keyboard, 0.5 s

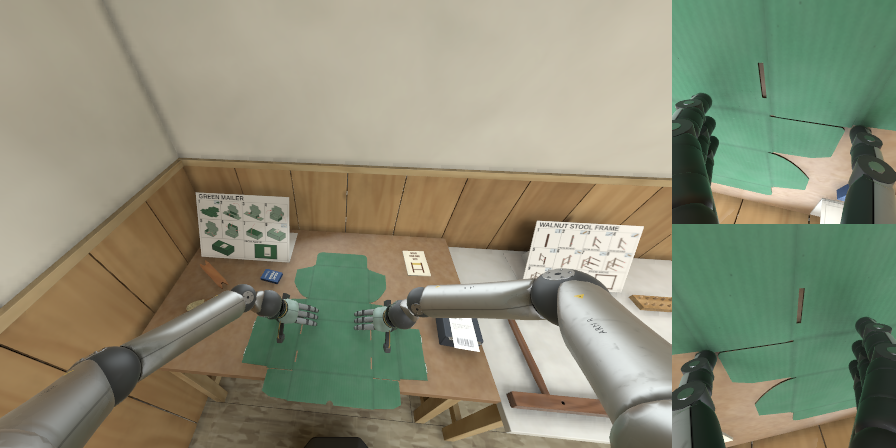R 148 852 386, -16 93 32, -99 -17 1, 126, tips 0 -76 144, 23 74 147, 0 74 147, -23 74 147. L -149 852 412, 20 93 30, -98 17 14, 126, tips 0 75 145, 23 -74 147, 0 -74 147, -23 -74 147. Base. Head 0 43. Camera 1661, 0 68 73, 100 0 0

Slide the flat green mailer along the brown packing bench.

R> a31 s47 k5 x9 L> a32 s47 k5 j1
